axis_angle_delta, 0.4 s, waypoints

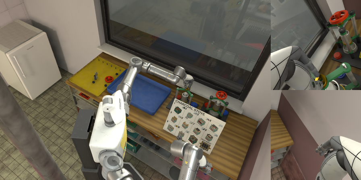R 533 -176 1255, 0 0 -100, 100 0 0, 104, tips 9 -10 133, 25 112 135, 6 113 135, -11 113 131. L 583 609 1046, -1 0 -100, -86 -51 1, 5, tips 16 -35 135, 17 -63 136, 7 -49 68, -11 -46 60. Base. Camera 265 -698 2407, -6 67 -74, 100 9 -1

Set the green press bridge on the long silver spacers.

right position: 0.0 0.0 0.0; thumb: 0.0 0.0 0.0; middle: 0.0 0.0 0.0; ring: 0.0 0.0 0.0
left position: 0.0 -0.1 -0.3; gripper: 0.0; thumb: 0.3 -2.7 -1.1; index: 0.5 2.6 -1.2; middle: 0.0 0.0 0.0; ring: 0.0 0.1 0.0
base: 0.0 0.0 0.0
